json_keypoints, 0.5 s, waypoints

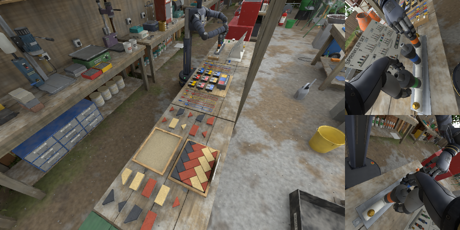R 438 -113 160, 0 0 -100, -46 89 0, 60, tips 15 9 124, 24 84 126, 6 84 126, -10 40 64, -22 39 58. L 439 108 159, 0 0 -100, -51 86 0, 61, tips 15 -9 124, 24 -85 126, 6 -84 125, -9 -41 63, -22 -40 58. Base. Camera 864 -2421 959, -34 60 -72, 89 45 -5
{"right": {"points": [438.0, -112.8, 280.2, 456.6, -149.0, 160.3, 420.0, -77.6, 160.0], "thumb": [15.4, 9.2, 124.2], "index": [24.0, 84.5, 125.5], "middle": [5.9, 84.4, 125.5], "ring": [-9.8, 40.3, 63.8], "little": [-21.6, 39.4, 57.7]}, "left": {"points": [439.0, 107.4, 279.1, 418.1, 142.5, 159.2, 459.5, 73.1, 158.9], "thumb": [15.0, -8.8, 124.4], "index": [24.2, -84.7, 125.8], "middle": [6.1, -84.5, 125.3], "ring": [-9.5, -40.7, 63.3], "little": [-21.6, -39.6, 58.4]}, "base": [0.0, 0.0, 0.000]}

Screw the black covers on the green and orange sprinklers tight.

{"right": {"points": [439.6, -112.9, 280.1, 471.6, -125.2, 160.1, 407.8, -100.4, 160.1], "thumb": [14.6, 11.8, 124.3], "index": [23.9, 75.8, 125.6], "middle": [5.9, 75.8, 125.6], "ring": [-9.8, 40.3, 65.8], "little": [-21.6, 39.4, 59.7]}, "left": {"points": [440.0, 107.8, 279.7, 408.2, 117.6, 159.7, 471.8, 98.3, 159.7], "thumb": [15.1, -16.0, 124.4], "index": [24.2, -76.6, 125.8], "middle": [6.1, -75.8, 125.3], "ring": [-10.5, -40.7, 66.3], "little": [-20.6, -38.7, 59.9]}}
